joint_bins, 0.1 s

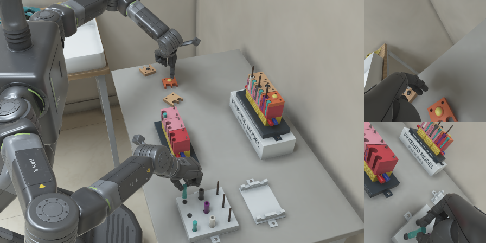R joints 97 69 -110 122 62 -42 33, 432 -230 108, 1 -1 -100, 85 53 1, 1, tips 15 35 124, 16 57 126, 7 44 69, -10 40 61, -21 40 55. L joints 89 58 -104 106 64 -105 148, 419 390 75, 0 0 -100, 16 -99 0, 72, tips 15 -3 124, 24 -90 126, 7 -90 125, -10 -40 66, -22 -39 59. Torso joints 277. Base. Camera 381 -965 1037, 5 73 -68, 100 -7 -1

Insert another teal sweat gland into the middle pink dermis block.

136 120 129 134 125 117 148 0 128 128 128 128 128 128 128 128 128 128 128 128 128 128 128 128 128 128 128 128 128 128 192 128 128 128 128 128 128 128 128 128 128 128 128 128 128 128 128 128 128 128
